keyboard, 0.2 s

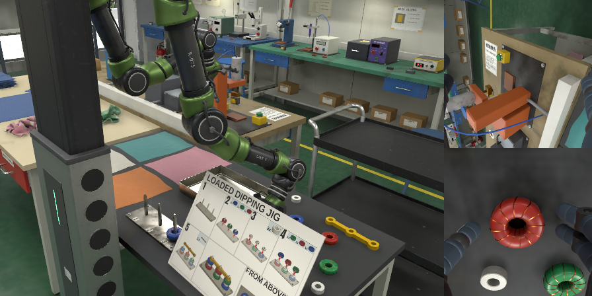R 171 793 1085, 0 100 0, 73 0 69, 76, tips 0 -47 145, 12 46 147, -12 46 147. L 23 456 1688, 55 67 51, -49 74 -46, 126, tips 0 75 145, 12 -74 147, -12 -74 147. Base. Camera 814, 1 41 91, 100 -2 0

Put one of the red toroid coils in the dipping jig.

R> x9 thumb 0 5 0 index 0 -5 0 middle 0 -5 0
